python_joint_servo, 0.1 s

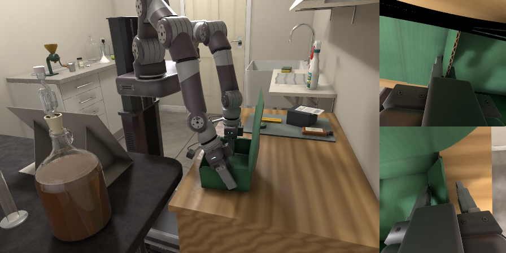R joints 35 28 80 58 123 19 -167, 429 -376 39, 50 -1 -87, 16 -98 11, 55. L joints -48 75 4 76 0 26 57, 373 -156 15, 0 0 -100, 16 -99 0, 6. Torso joints 783. Base. Camera 578 -1034 519, -37 84 -40, 92 38 -5
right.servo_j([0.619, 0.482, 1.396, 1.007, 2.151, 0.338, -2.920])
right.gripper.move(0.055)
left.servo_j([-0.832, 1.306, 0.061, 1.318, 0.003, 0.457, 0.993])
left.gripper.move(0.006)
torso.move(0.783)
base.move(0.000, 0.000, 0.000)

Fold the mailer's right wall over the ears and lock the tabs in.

right.servo_j([0.635, 0.469, 1.465, 0.924, 2.087, 0.346, -2.861])
left.servo_j([-0.833, 1.343, 0.011, 1.338, 0.002, 0.452, 0.993])
left.gripper.move(0.004)
torso.move(0.781)
